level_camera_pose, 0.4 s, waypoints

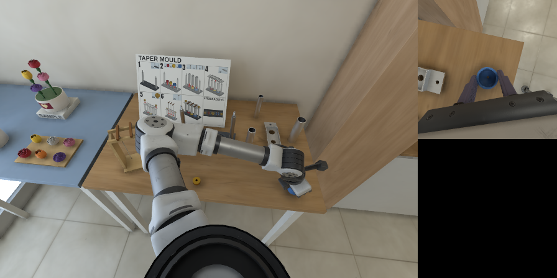R 308 639 315, 41 90 14, 35 -1 -94, 44. Base. Head 6 50. Camera 1458, 0 77 64, 100 0 0
R577660329541590514535499406044 B500500500 E500500

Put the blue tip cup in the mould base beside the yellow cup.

R546651351541590514535499406039
